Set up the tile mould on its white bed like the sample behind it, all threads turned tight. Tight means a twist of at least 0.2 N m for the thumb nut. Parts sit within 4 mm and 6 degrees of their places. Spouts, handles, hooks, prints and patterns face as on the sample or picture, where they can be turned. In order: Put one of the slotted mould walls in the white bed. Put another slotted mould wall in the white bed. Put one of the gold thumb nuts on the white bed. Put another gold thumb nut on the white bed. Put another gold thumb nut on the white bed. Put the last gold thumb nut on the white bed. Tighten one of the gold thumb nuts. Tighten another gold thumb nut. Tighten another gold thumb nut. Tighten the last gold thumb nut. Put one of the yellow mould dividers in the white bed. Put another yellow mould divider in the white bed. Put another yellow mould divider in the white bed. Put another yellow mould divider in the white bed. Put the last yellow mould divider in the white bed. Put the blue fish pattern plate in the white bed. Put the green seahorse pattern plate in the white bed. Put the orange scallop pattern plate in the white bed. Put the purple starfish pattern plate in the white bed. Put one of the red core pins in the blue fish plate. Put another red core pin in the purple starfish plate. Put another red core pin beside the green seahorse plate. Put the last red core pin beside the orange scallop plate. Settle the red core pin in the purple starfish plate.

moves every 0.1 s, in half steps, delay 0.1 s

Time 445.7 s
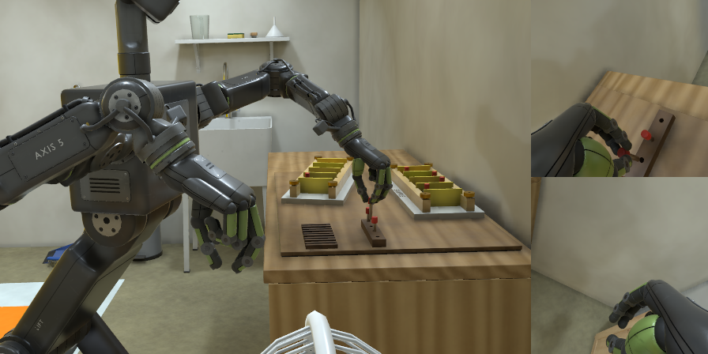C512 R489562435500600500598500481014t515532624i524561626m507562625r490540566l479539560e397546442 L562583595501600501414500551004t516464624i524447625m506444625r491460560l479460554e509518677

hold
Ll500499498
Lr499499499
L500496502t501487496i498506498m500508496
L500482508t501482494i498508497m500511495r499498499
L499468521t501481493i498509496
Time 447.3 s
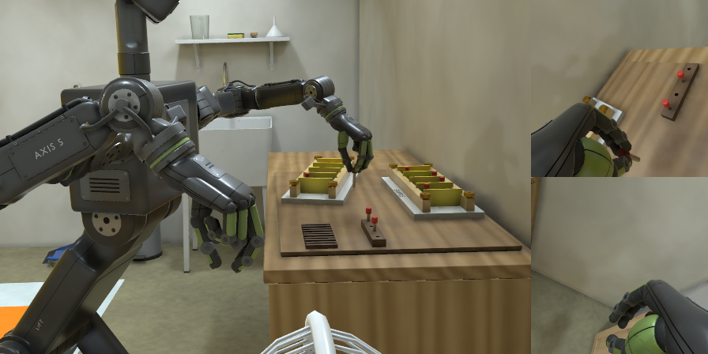C512 R489562435500600500598500481014t515532624i524561626m507562625r490540566l479539560e397546442 L558574639500600500414500551003t515464624i523448625m506444626r490457556l478459551e477536697

L492498600
L492498602
L490500603
L490498601
L492498600e487514499
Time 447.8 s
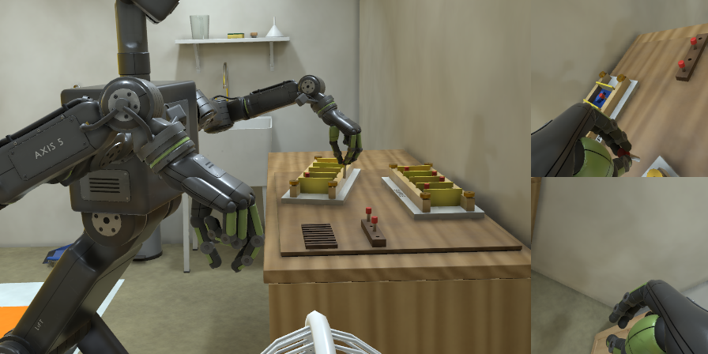C512 R489562435501600500598500481014t515532624i524561626m507562625r490540566l479539560e397546442 L555574667500600500414500551003t515464624i523448625m506444626r490457556l478459551e465546698

L492500600e491514498
L492500600e498508498
L491502598
L494512590
L494522575
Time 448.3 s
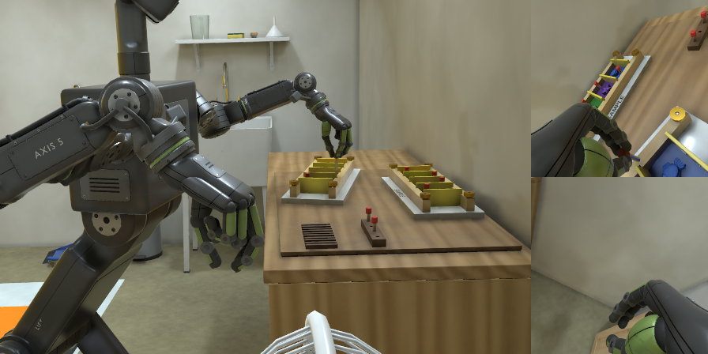C512 R489562435500600500598500481014t515532624i524561626m507562625r490540566l479539560e397546442 L552574694500600500414500551003t515464624i523448625m506444626r490457556l478459551e463548698

L496526546
L498524519
L501514504i498508497m499513493
L500504500
hold
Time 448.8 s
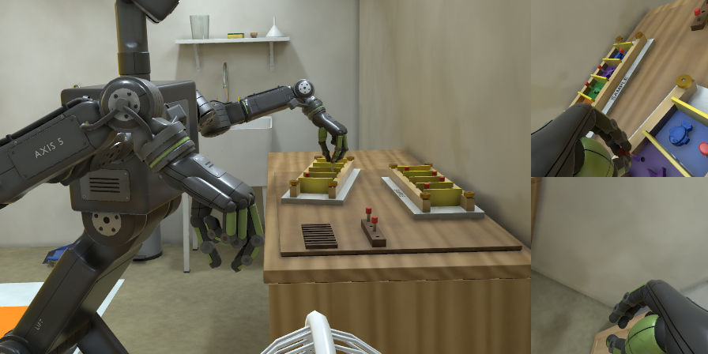C512 R489562435500600500598500481014t515532624i524561626m507562625r490540566l479539560e397546442 L551580706499600500414499551003t515464624i523448625m505445626r490457556l478459551e463548698

L500498498
L502498498500498500500
hold
hold
L500498498
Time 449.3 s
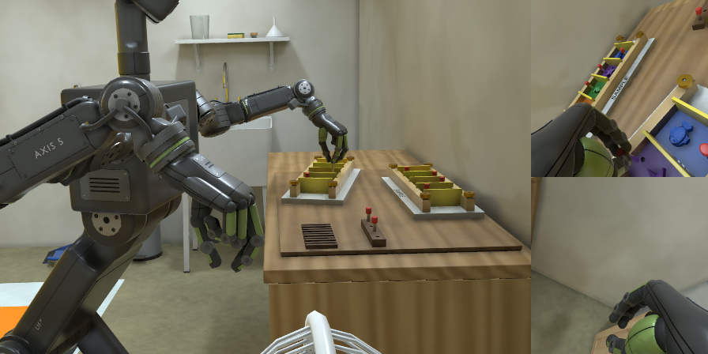C512 R489562435500600500598500481014t515532624i524561626m507562625r490540566l479539560e397546442 L551580706499600500413499550002t515463624i523448625m504445626r490457556l478459551e463548698

hold
L500504498t500482493m502513492
L501512496498500500500
L501516496
L502516498t500482493i499506498m498514493
L500514498t500488496i499502499m497511495l500500499
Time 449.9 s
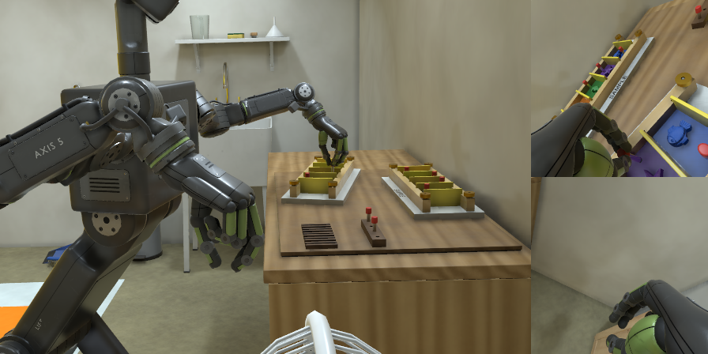C512 R489562435500600500598500481014t515532624i524561626m507562625r490540566l479539560e397546442 L551583705499600500413499550003t514464624i523449624m509443626r490457556l478459551e463548698

L500510498
L500508498t501488496m498513493
L500508498e502506500
L500510498t501487496i499503499m500514493e502506500
Lt501485495i499505498e498506498
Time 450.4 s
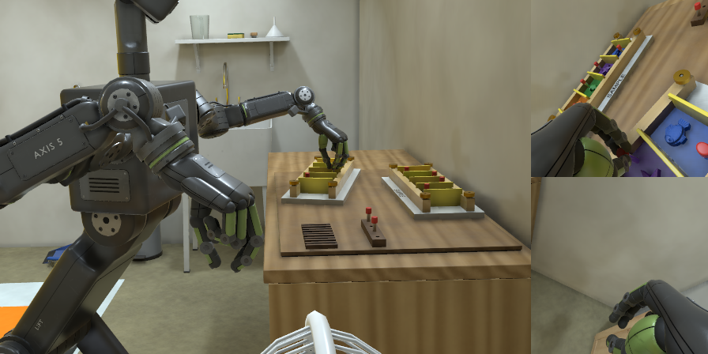C512 R489562435501600500598500481014t515532624i524561626m507562625r490540566l479539560e397546442 L551585705500600500413500550003t515463624i523448624m505443625r490457556l478459551e462549697

Lt501483494i499506498m500515493
Lt501481493m498514493
hold
Lm499515492
hold
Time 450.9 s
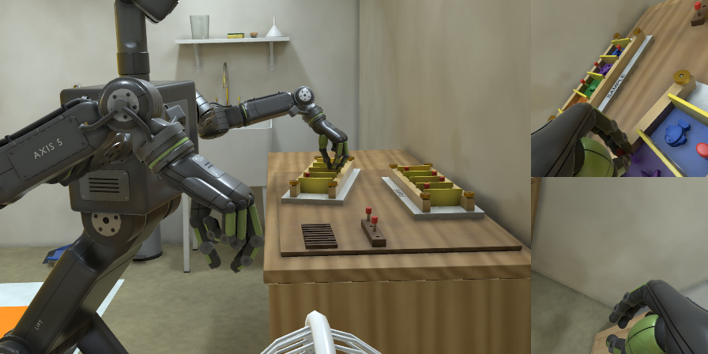C512 R489562435501600500598500481014t515532624i524561626m507562625r490540566l479539560e397546442 L552585705500600500413500550002t515463623i523449624m505443625r490457556l478459551e462550697

L498504502
L500498500t501482493i498504498m497515493
L500492500
L500486498
L502486498t503488496i500499500m496513493
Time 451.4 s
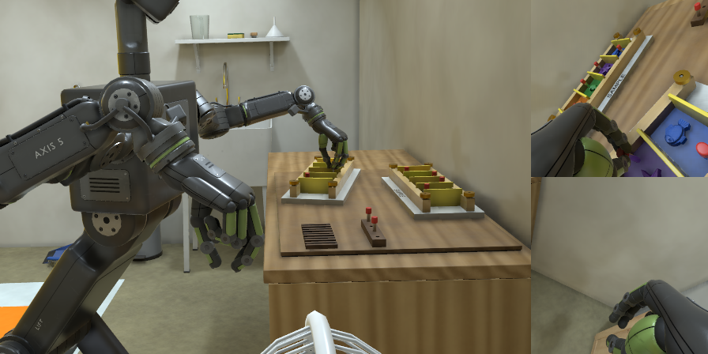C512 R489562435500600500598500481014t515532624i524561626m507562625r490540566l479539560e397546442 L551585705499600500413500550003t513463624i523450624m509441626r490457556l478459551e462549697

Lt504488496
L500496498m497516492
Li499502499m499514493
Lt499488496i499504499
hold
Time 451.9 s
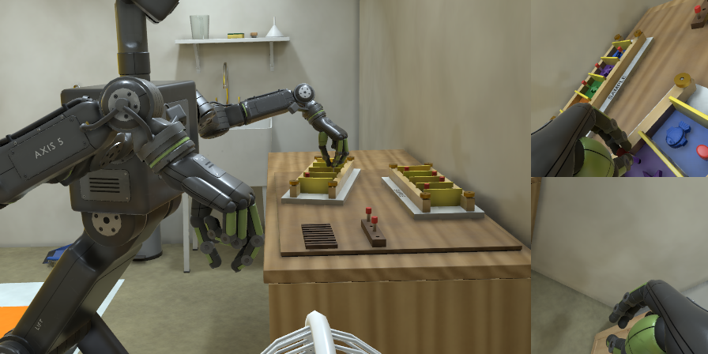C512 R489562435500600500598500481014t515532624i524561626m507562625r490540566l479539560e397546442 L551583705499600500413500550003t518463624i523447625m505444625r490457556l478459551e462549697

hold
Lt498487496
Lt498486495i499504498
L502498498
L503498495m500513493
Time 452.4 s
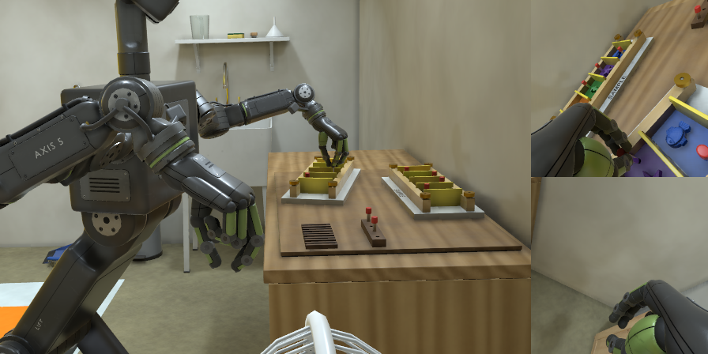C512 R489562435500600500598500481014t515532624i524561626m507562625r490540566l479539560e397546442 L551583705499600500413500550003t517464624i523448625m505444625r490457556l478459551e462549697

Lt498485494
hold
Lt497484494m499514493
L500500500500500498500i499505499
L499504504501500494500i499505498
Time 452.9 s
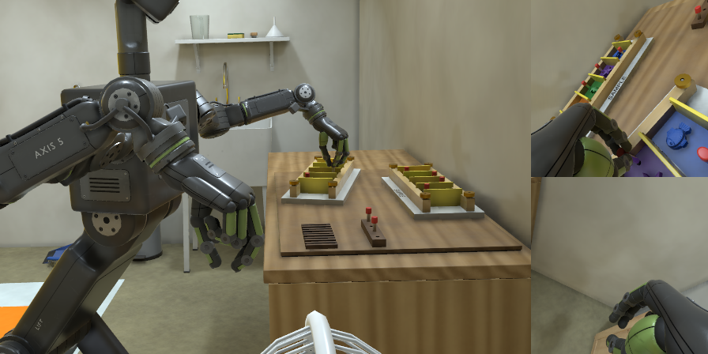C512 R489562435500600500598500481014t515532624i524561626m507562625r490540566l479539560e397546442 L552583704500600499413500550002t516463624i524448625m504444625r490457556l478459551e462549697

L497508507500500492500t498483494m501514492
L497510503m501515492
L498508500500500498500
L500508500
L502508498t501483493i498506498m504510496
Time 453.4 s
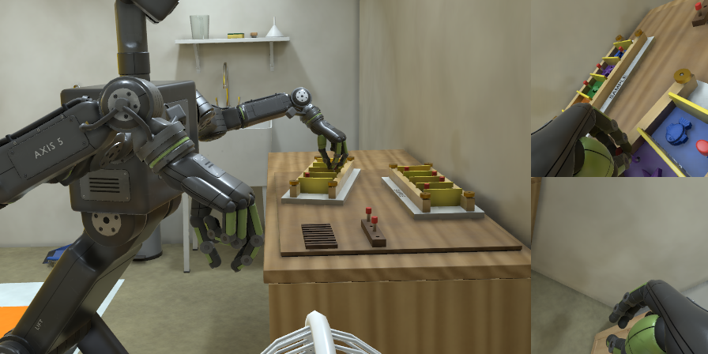C512 R489562435501600500598500481014t515532624i524561626m507562625r490540566l479539560e397546442 L551585705504600499413504550000t517460623i523451624m501445624r490457556l478459551e460551697

L500508498
L500508500
hold
Lm501514494
hold
